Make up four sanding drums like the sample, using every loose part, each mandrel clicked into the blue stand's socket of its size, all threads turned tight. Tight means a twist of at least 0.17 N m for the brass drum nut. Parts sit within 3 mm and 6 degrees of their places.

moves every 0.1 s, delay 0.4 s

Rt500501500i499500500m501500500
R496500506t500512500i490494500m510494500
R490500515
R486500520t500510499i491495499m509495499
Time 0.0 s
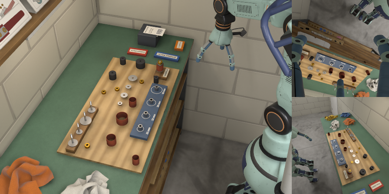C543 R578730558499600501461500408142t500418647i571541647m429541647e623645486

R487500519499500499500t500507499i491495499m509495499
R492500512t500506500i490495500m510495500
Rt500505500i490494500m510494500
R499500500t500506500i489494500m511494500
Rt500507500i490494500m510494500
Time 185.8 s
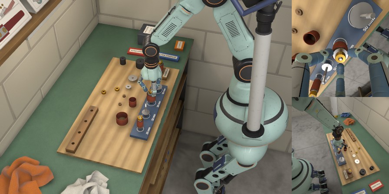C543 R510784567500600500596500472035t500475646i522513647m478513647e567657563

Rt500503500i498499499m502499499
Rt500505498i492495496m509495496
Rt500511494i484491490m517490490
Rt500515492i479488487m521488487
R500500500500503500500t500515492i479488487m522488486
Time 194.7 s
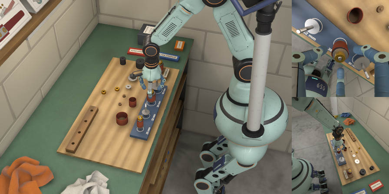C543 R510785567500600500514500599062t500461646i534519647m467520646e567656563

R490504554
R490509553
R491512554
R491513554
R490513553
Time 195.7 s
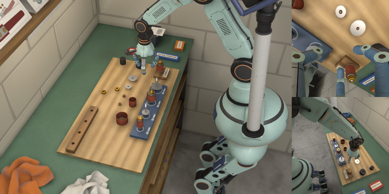C543 R502783611500600499514501599062t500461646i534519647m467520646e561664581

R494507530
R496504518
R499502507
R500501501
hold
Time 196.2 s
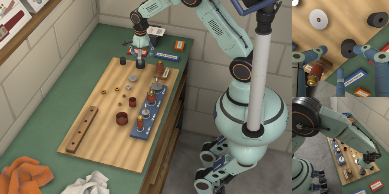C543 R498789637500600499514501599062t500461646i534519647m467520646e554675595

hold
hold
R500509500
R500518500
R500521500
R500518500
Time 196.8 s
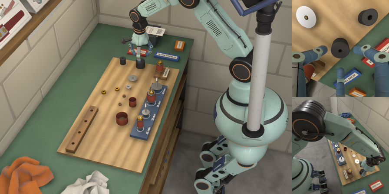C543 R497790642500600500513500599062t500461646i534519647m467520646e553678598

R501514500
R500509500
R500505500
hold
hold
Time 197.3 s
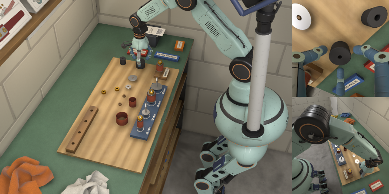C543 R497798642500600500514500599062t500461646i534519647m467520646e550682600

hold
R501500499t500505500i496498500m504497500
hold
Rt500505500i496498500
Rt500505500i496498500m504498500
Rt500501500i499500500m501500500
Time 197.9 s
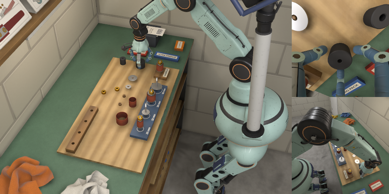C543 R497801642500600500514500599062t500461646i534519647m467520646e550683600

Rt500504499i494496499m506496499
Rt500510497i487492496m513492496
Rt500515495i481489492m519489492
hold
R501498499t500512496i485491494m515491494
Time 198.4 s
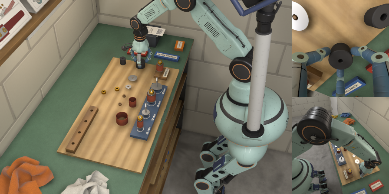C543 R497801642500600500514500599049t500468646i528517646m472517646e550683600

R502488496t500511497i487492495m513492495
R504478492t500510497i488493496m512493496
R510471480i488494496
R517468468t500509497i489494496m511494496
R520470462t500508497i490494496m510494496
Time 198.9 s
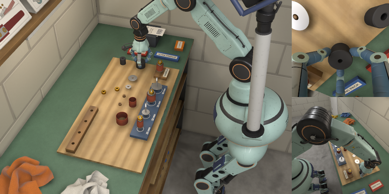C543 R498800642500600500514500599044t500470646i526515646m474515646e550683600

R521472459i491495497m509495497
R521475459499500499500
R522476457
R522477458i490494496m511494496
R522478458
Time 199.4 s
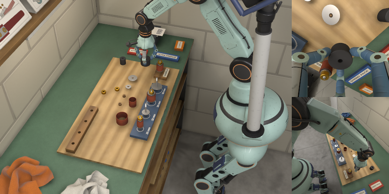C543 R505785627499600501514499599045t500470646i526515646m474515646e559668589

R521480458
R519483462
R515490471
R510497482
R504500491
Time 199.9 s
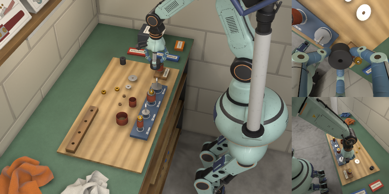C543 R517772604499600500513500599045t500470646i526515646m474515646e574654574

hold
hold
hold
R492504497
R484509494
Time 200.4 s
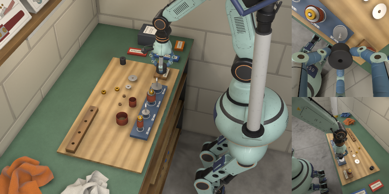C543 R522769593500600500514500599045t500470646i526515646m474515646e584650567

R485513495
R492514497
R497513498
R500512499
R501515500
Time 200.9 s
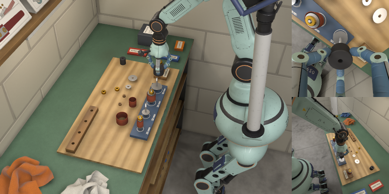C543 R518771591500600500514500599045t500470646i526515646m474515646e580651568

R500519500t500509497i489494496m511493496
R500522500
R500523500
R500521500
R500516500
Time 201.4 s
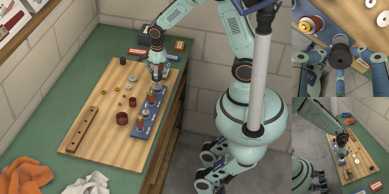C543 R517780590500600500514500599045t500470646i526515646m474515646e574654570

R500509500
hold
hold
Rt500507498i492495497m508495497
Rt500502499i497498499m503498499
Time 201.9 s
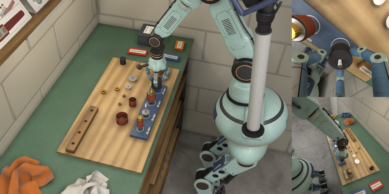C543 R517790590500600500514500599044t500470646i526515646m474515646e566658573

Rt500499500i501501500m499501500
Rt500497500i503502500m497502500
Rt500495500i504502500m496502500
Rt500491500i508504500m492504500
Rm494504500
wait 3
R500498500
